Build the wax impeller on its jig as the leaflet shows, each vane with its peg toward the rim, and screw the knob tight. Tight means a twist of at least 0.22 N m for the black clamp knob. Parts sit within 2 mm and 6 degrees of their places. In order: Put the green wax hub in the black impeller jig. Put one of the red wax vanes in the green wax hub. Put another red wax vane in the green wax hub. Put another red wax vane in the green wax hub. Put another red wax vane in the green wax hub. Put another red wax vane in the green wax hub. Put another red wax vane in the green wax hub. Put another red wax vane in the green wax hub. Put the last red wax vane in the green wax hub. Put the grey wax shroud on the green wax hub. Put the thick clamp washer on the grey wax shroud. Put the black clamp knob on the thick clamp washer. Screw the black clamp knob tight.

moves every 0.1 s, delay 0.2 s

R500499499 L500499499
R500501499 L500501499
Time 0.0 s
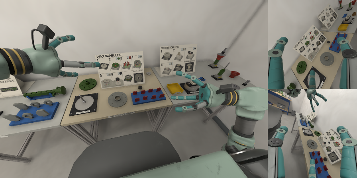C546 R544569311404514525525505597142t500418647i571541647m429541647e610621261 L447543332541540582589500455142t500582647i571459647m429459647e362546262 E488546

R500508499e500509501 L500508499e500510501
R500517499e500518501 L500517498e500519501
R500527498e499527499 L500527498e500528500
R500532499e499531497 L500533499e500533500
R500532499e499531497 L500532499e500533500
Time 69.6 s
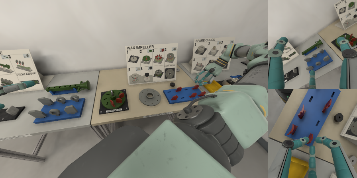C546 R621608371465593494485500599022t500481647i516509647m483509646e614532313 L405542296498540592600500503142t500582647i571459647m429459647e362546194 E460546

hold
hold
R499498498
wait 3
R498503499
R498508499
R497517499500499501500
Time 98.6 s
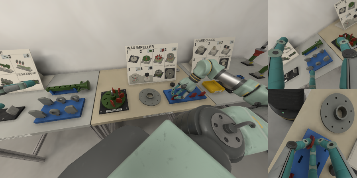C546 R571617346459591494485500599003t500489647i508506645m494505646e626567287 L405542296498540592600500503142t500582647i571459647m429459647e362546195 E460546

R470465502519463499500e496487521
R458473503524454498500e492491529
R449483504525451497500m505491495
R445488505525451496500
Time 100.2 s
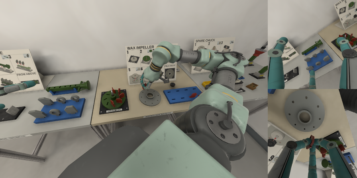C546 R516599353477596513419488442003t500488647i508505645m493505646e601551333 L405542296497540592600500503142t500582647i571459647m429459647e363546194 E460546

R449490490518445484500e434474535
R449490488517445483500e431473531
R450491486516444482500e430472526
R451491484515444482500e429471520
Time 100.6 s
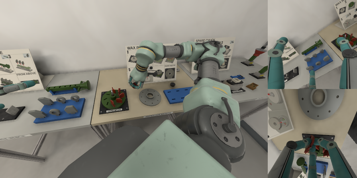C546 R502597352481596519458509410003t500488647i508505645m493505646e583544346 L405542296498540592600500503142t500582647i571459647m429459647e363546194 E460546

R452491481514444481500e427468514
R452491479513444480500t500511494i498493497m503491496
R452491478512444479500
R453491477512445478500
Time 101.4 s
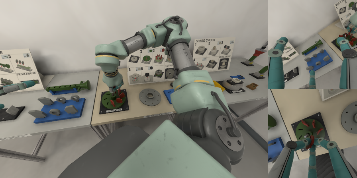C546 R473592342493595531572526436004t500488647i508505645m493504645e539524353 L405542295497540592600500503142t500582647i571459647m429459647e363546194 E460546

R471535484505465483500
R482547490503478490500
R493547495
R498538498
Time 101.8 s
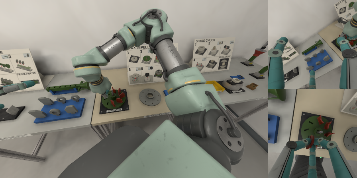C546 R459597336499593536599507486004t500488647i508505645m493504645e519519349 L405542295498540592600500503142t500582647i571459647m429459647e363546195 E460546

R501523499
hold
hold
hold
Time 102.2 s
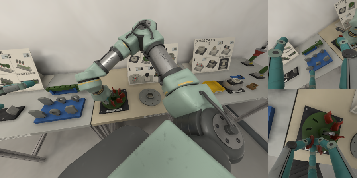C546 R458609335499593537600505492004t500488647i508505645m493504645e512527350 L406542295498540592600500503142t500582647i571459647m429459647e363546194 E460546

R501500500500500500500
hold
R501499500
hold
hold
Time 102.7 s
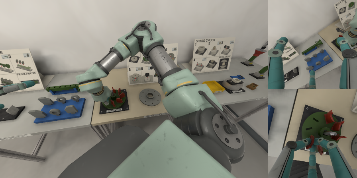C546 R458610335499593537600505492004t500488647i508505645m493504645e512528350 L406542295498540592600500503142t500582647i571459647m429459647e363546194 E460546

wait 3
R502499500
hold
R503499500
hold
R502499500
hold
hold
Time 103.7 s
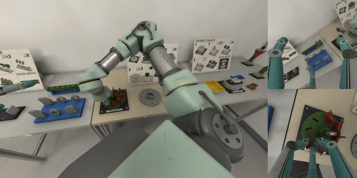C546 R458610335499593537600505492004t500488647i508505645m493504645e512527350 L406542295498540592600500503142t500582647i571459647m429459647e363546194 E460546

R501503499500501499500
R501507498500502499500
R501509498
R501508499500502499500
R501508499
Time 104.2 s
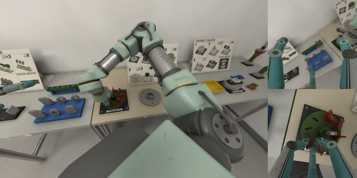C546 R458611335499593537600504491004t500488647i508505645m493504645e511528350 L405542295498540592600500503142t500582647i571459647m429459647e363546194 E460546

R502507499
R502508499
R501507499
R501505500
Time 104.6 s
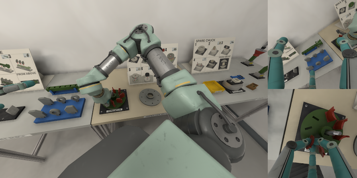C546 R459614335501593537599503489004t500488647i508505645m493504645e510530350 L406542295498540592600500503142t500582647i571459647m429459647e363546194 E460546

hold
hold
hold
R501501500t500506497i499497499m501496498
Rt500501500i499500500m500500501
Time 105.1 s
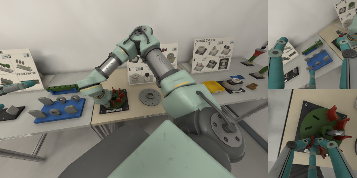C546 R458615335501593537599503489004t500488647i508505645m493505645e509531351 L406542295498540592600500503142t500582647i571459647m429459647e363546194 E460546

Rt500499500i501501500m499501500
R501499500t500497500i503501500m497501500
R501492500t500496500i504501500m496501500
R502483500t500495499i506503500m492503500
R503467500500501501500t500496500i505503501m493503501
R508455502500505503500t500498500
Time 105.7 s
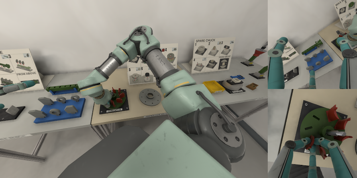C546 R458616335501593537599503489009t500485647i511506645m491506645e509531351 L405542295498540592600500503142t500582647i571459647m429459647e363546194 E460546

R523451509498516508500i502501501
R540456517497530514500
R556471525495541519500
R565485529494548521500
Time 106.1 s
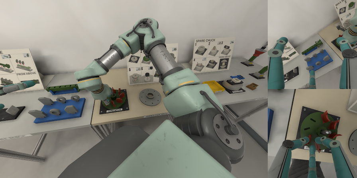C546 R460605336500593536599506485020t500481647i515509646m485509646e515524350 L406542295498540592600500503142t500582647i571459647m429459647e363546194 E460546

R569495531492552522500e599524509
R570500531491553522500m499500500
R570501530491554522500
R570502529491554521500
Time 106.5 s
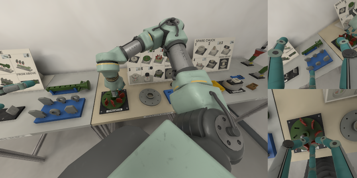C546 R475598342497594533583521449021t500481647i516509646m485509646e541527354 L406542295498540592600500502142t500582647i571459647m429459647e363546194 E460546

R571502526490555519500
R572502524489555518500
R573502521488555518500
R573502518488554517500
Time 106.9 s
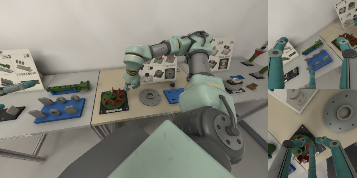C546 R498599352491596526529528408021t500481647i516509646m484509646e572537350 L405542295498540592600500502142t500582647i571459647m429459647e363546194 E460546

R574502515487554516500
R574502511487554515500
R575502508486555514500e556531442
R576502505485555514500e548533442
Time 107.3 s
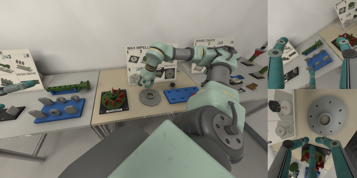C546 R520600358486597520470515406021t500481647i516509646m484509646e597548336 L405542296498540592600500502142t500582647i571459647m429459647e363546194 E460546

R577501502484555513500
R577502499483555513500
R577502496483555511500
R577502495482555510500
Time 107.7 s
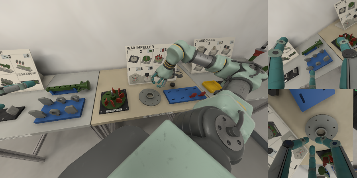C546 R542601360481597515422494437021t500481647i516509646m484509646e613558318 L405542296498540592600500502142t500582647i571459647m429459647e363546194 E460546

R578502494481554509500e518520455
R578502494481554509500
R578502494480554508500
R578502494479554507500
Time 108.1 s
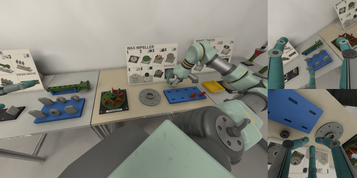C546 R566602359476597509403477493021t500481647i516509646m484509646e621565302 L405542296498540592600500502142t500582647i571459647m429459647e362546195 E460546

R578502493478554506500
R578502493478554505500e506494484
R577501494477554504500e504491490
R576502494477553503500e502489497
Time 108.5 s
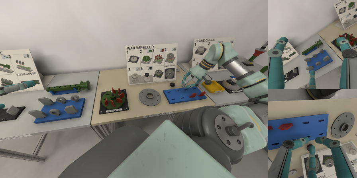C546 R589603357471596503418474551021t500481647i516509646m484509646e625567292 L405542296498540592600500502142t500582647i571459647m429459647e362546195 E460546

R570504494478548503500
R560507495481541502500
R542512496487529501500
R525516497492517500500
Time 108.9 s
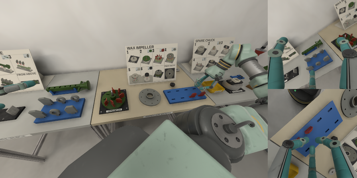C546 R612604356466594497460488591021t500481647i516509646m484509646e626564290 L405542296498540592600500502142t500582647i571459647m429459647e362546195 E460546

R511513498496508499500
hold
hold
hold
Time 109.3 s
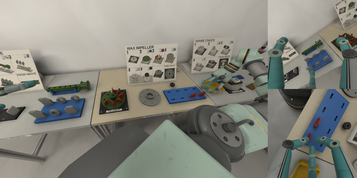C546 R623608355464593495484499599021t500481647i516509646m484509646e625563291 L405543296498540592600500503142t500582647i571459647m429459647e362547194 E460546

hold
hold
hold
R500498498
R499498498
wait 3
R499503498
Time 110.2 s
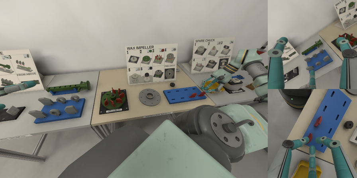C546 R623609354464593494485500599021t500481647i516509646m484509646e625564291 L405543296498540592600500503142t500582647i571459647m429459647e362547194 E460546

R499508498
R499516498
R499521498
R500521498
R500518498
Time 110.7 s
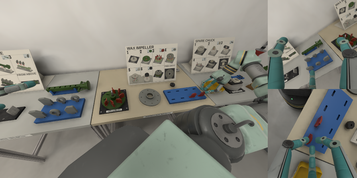C546 R623611354464593494485500599021t500481647i516509646m484509646e625565291 L405543296498540592600500503142t500582647i571459647m429459647e362547195 E460546

R500512499
hold
hold
hold
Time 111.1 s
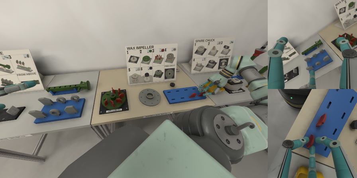C546 R622618354464593494485500599021t500481647i516509646m484509646e625568290 L405543296498540592600500502142t500582647i571459647m429459647e362547194 E460546

hold
Rt500505500i497498500m503498500
Rm504498500
Rt500505500i497498500m504498500
Rt500505500i496498500m504498500
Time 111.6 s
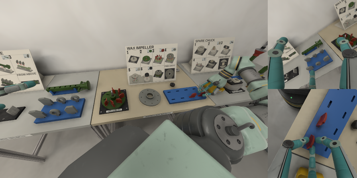C546 R622619354464593494485500599021t500481647i516509646m484509646e625569290 L405543296498540592600500503142t500582647i571459647m429459647e362547194 E460546

Rt500505500m504498500
Rt500505500i496498500m504498500
Rt500501500i500499500m501500500
Rt500504497i496497497m504497497
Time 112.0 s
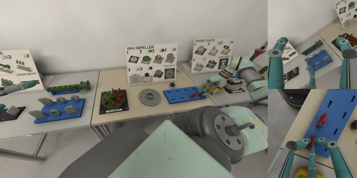C546 R622619354464593494485500599009t500488647i511507647m489507647e625569290 L405543296498540592600500503142t500582647i571459647m429459647e362547194 E460546

Rt500508496i492494495m508494495
Rt500510495i489493494m510493494
R500497498i491494494
R500491498t500510495i494494496m507494496
